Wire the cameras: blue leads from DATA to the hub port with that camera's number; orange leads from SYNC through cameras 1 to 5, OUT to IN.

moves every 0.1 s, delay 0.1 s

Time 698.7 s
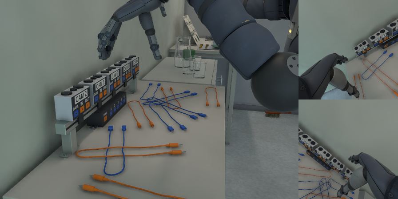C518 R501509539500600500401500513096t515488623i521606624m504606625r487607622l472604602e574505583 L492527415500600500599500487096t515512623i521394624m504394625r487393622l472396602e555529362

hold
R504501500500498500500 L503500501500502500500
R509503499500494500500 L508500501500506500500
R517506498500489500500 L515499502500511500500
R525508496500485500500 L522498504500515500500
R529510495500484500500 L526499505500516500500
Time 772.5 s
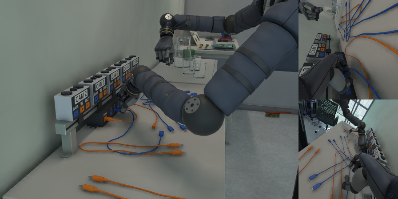C518 R526566575516598493468498405016t517525606i517569608m506544574r490540566l479539559e600522605 L477595505444581514480503402000t519463605i519446607m507455563r490457557l478458551e532559405

hold
L483497498
hold
hold
L489498498
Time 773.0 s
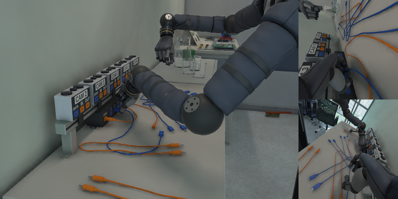C518 R526566575516599493468498405016t517525606i517569608m506544574r490540566l479539559e600522605 L477596505444582514481503402000t519463606i519446607m507455563r490457556l478458551e532560406

L495498498500499501500
L499500498500500500500
L502501498
L502501498
hold
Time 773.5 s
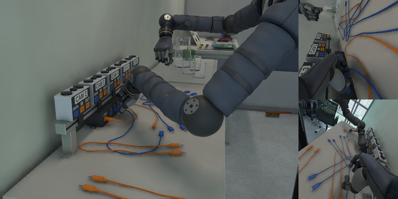C518 R525566575516598493468498405016t517525606i517569608m506544574r490540566l479539559e599522605 L477595505443581514480503402000t517463606i519447608m507455563r490457556l478458551e533560404

Lt501496498i501504497m500500502r500500502l501501501
Lt501501499i500497498m500501503r500502506l501501502
Lt500505501i499492499m499501509r500502505l501502507
Lt500505501i499492500m500501505r500501507
Lm500500503
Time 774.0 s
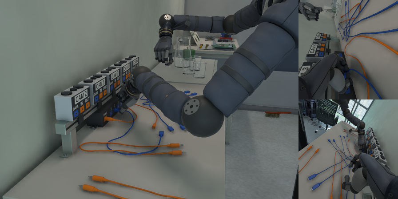C518 R525566575516598493468498405016t517525606i517569608m506544574r490540566l479539559e600522605 L477596505444582514481503402002t517466606i518441607m506456570r490459562l479460556e533560404

Lm500500502r500500502l500500502
Lt500500499r500500501
L501499500m500500502
L505494499i500501500m500500502
L510488497
L517481496
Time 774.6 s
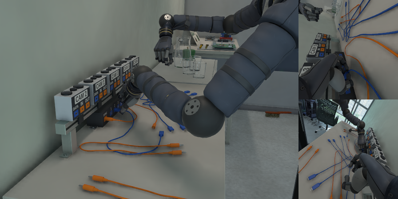C518 R525566575516598493468498405016t517525606i517569608m506544574r490540566l479539559e600522605 L479594504444581514481503402006t517468606i518438608m506456573r490459566l479460559e533560403

L521479495t500504501i499496500m500500501
L518483495
L512489497t500503500i500497500
L506494499
hold
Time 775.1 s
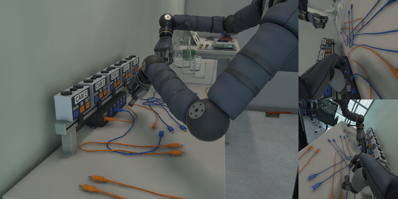C518 R525566575516598493468498405016t517525606i517569608m506544574r490540566l479539559e600522605 L487586502443581514481503402011t517471607i517434608m506456574r490459566l479460559e535561400

hold
R499500492503496504500t500502500i500497500 L507494497500496497500t500501500i500499500
R499499482505493508500i500498499m500500499r500500499 L515488494500491494500
R499499469507490512500i500498500m500499500r499500500e503497501 L522484489499484490500
R498499458508488514500t500501500i500498500 L525484484499479486500e514512507
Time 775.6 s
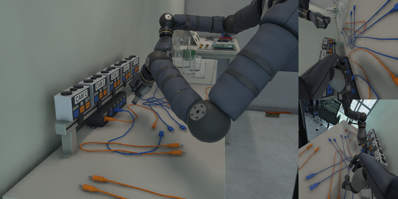C518 R524566570509600498475501403013t517527606i517567607m506544574r490540566l479539559e600522605 L491583500448585509490504401013t517472606i518433608m506456574r490459566l479460559e537562400

R498499452507487515500i500499501 L525486481501475484500
R497499451506488515500t500502500i500498500m500500499r500500499 L523490480502474483500
R497499452506488515500t500500501i500501500m500501500r501500500 L521493480504473483500
R497500452505487515500i500501500 L520496479506473483500
R498500453504487515500 L519498479508472484500
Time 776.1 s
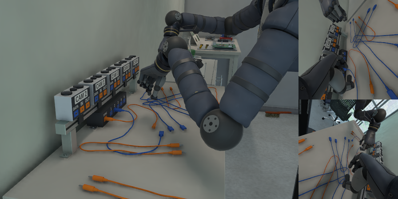C518 R522566546480597510496510401011t517528607i517566608m507543574r490540566l479539559e596526603 L505577490475597495537505407013t517472606i518433608m506456574r490459566l479460559e547570403

R498499453503487515500 L518501479509472485500
R498499453503487515500 L518504480511472486500
R498500453502487515500 L517507480512472487500
R498500454501486515500 L516511480513472488500
R498500455501486515500 L515516481514473490500
